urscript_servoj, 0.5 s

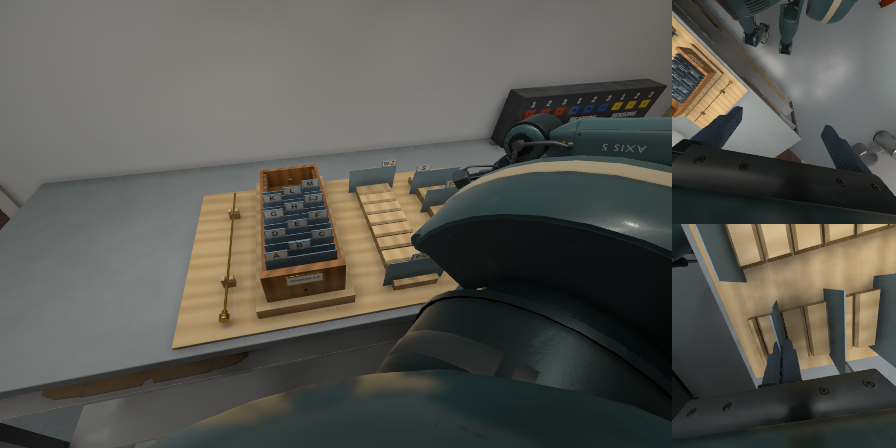R joints 73 129 -95 119 -89 69 -66, 148 -555 78, 0 0 -100, 82 -58 0, 1. L joints 164 32 -117 88 -31 110 -128, 311 167 513, 0 0 -100, 0 100 0, 110. Torso joints 426. Base. Head -46 44. Camera 86 -59 497, 49 -52 -70, -72 -69 0
servoj([1.2732, 2.2598, -1.6503, 2.0787, -1.5556, 1.2071, -1.1464]) # right
rq_move(253) # right
servoj([2.8646, 0.5560, -2.0471, 1.5443, -0.5341, 1.9258, -2.2305]) # left
rq_move(0) # left
set_torso([0.426])
set_base([0.000, 0.000, 0.0000])
set_head([-0.8084, 0.7734])

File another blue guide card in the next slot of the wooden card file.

servoj([1.2617, 2.3254, -1.3232, 2.0862, -1.3808, 1.4823, -1.1766]) # right
rq_move(255) # right
servoj([2.8642, 0.5548, -2.0469, 1.5413, -0.5340, 1.9275, -2.2314]) # left
set_base([0.000, 0.000, -0.0003])
